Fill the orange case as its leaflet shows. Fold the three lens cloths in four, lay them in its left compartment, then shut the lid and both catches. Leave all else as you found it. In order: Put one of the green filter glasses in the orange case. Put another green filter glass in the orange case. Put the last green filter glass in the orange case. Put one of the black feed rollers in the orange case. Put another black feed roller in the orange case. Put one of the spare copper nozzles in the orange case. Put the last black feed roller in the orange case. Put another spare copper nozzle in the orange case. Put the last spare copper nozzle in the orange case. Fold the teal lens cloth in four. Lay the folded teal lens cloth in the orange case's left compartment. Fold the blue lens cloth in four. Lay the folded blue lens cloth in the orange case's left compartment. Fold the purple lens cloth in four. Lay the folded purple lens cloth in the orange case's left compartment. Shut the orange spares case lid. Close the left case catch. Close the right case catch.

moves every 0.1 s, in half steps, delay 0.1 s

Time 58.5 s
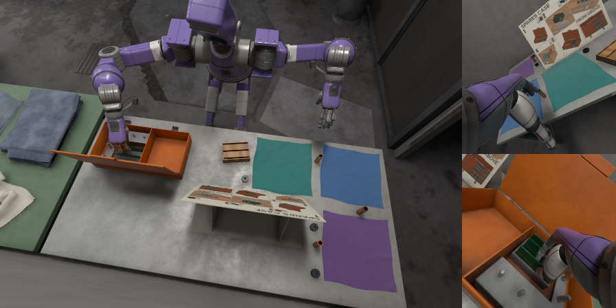C562 R396722376501600495505495400011t505535622i519561625m500561628r486560625e371693472 L593699400500600500505500600096t515512623i521394624m504394625r487393622e620690482

Ri501496500m503493497r501496498
Rr501499498
Ri501498500m503495497r501501499
Ri501499500m502499499
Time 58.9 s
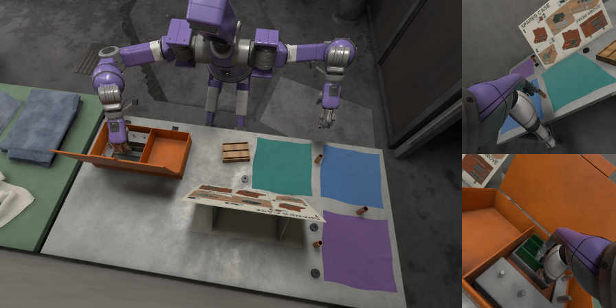C562 R396722376501600495505495400009t503533622i520558625m502557626r487555623e371693472 L593699400500600500505500600096t515512623i521394624m504394625r487393622e620690482

Rr500502499
Rm500501500
Rm500501500
hold
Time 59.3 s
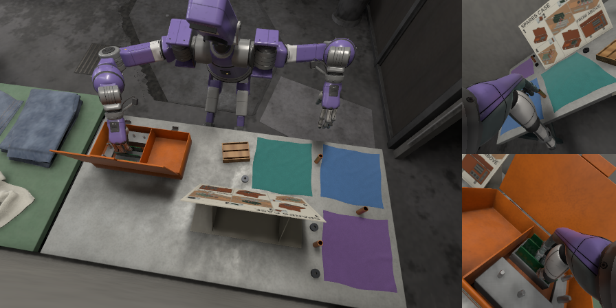C562 R396722376501600495505495400008t503534623i521557625m504556625r487557622e371693472 L593699400500600500505500600096t515512623i521394624m504394625r487393622e620690482

hold
hold
hold
R500488500
